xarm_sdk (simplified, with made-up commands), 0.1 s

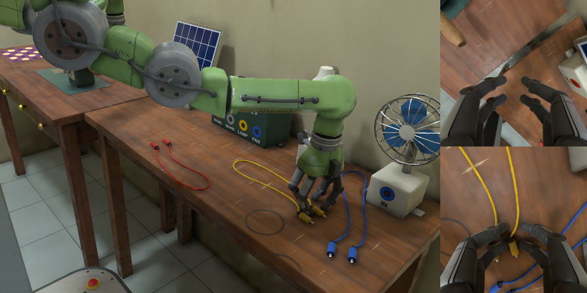R 469 -453 15, 1 4 -100, 94 -33 0, 21, tips 18 -19 146, 18 19 147, -18 18 146, -18 -19 146. L 447 355 135, 6 2 -100, 78 -63 3, 24, tips 18 20 147, 18 -20 147, -18 -20 147, -18 20 146. Base. Camera -147 -829 522, 59 66 -47, 76 -66 2
right.set_servo_cartesian([469.0, -453.2, 15.5, -180.0, -2.4, 70.7])
right.set_gripper_position(143)
right.move_thumb(18.4, -18.6, 146.5)
right.move_index(18.4, 18.7, 146.8)
right.move_middle(-18.4, 18.0, 146.4)
right.move_ring(-18.4, -19.3, 146.4)
left.set_servo_cartesian([446.6, 354.7, 135.1, 178.3, -3.1, 51.3])
left.set_gripper_position(159)
left.move_thumb(18.4, 19.7, 146.6)
left.move_index(18.4, -19.9, 146.7)
left.move_middle(-18.4, -19.9, 146.7)
left.move_ring(-18.4, 19.8, 146.4)
base.move(0.0, 0.0, 0.0)

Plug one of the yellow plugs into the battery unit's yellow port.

right.set_servo_cartesian([468.5, -452.7, 13.3, -179.9, -2.7, 70.8])
right.set_gripper_position(80)
right.move_thumb(18.4, -13.6, 146.5)
right.move_index(18.4, 13.6, 146.8)
right.move_middle(-18.4, 13.1, 146.4)
right.move_ring(-18.4, -14.2, 146.5)
left.set_servo_cartesian([446.7, 354.4, 135.3, 178.3, -3.1, 51.3])
left.set_gripper_position(162)
left.move_thumb(18.4, 19.6, 146.6)
left.move_index(18.4, -20.3, 147.3)
left.move_middle(-18.4, -20.3, 147.3)
left.move_ring(-18.4, 19.6, 147.0)
base.move(0.0, -0.1, 0.0)
